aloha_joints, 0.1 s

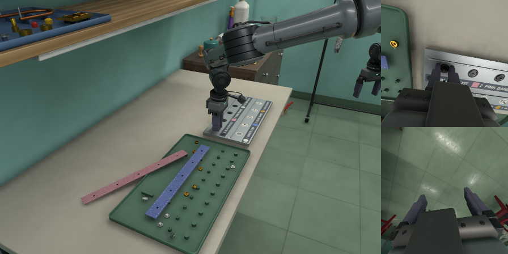R joints 17 1 3 84 -1 -101 -2, 527 -268 46, 0 0 -100, 0 -100 0, 94. L joints 49 64 -71 75 -68 -11 146, 436 508 28, 0 0 -100, 77 -64 0, 22. Torso joints 480. Base. Camera -502 835 627, 83 -19 -52, -23 -97 -1
[0.849, 1.122, -1.231, 1.310, -1.181, -0.197, 2.546, 0.23, 0.289, 0.012, 0.047, 1.472, -0.011, -1.762, -0.038, 1.00, 0.480, 0.000, 0.000, 0.000]

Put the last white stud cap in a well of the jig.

[0.857, 1.139, -1.222, 1.333, -1.201, -0.196, 2.555, 0.33, 0.289, 0.011, 0.046, 1.472, -0.011, -1.761, -0.037, 1.00, 0.480, 0.000, 0.000, 0.000]
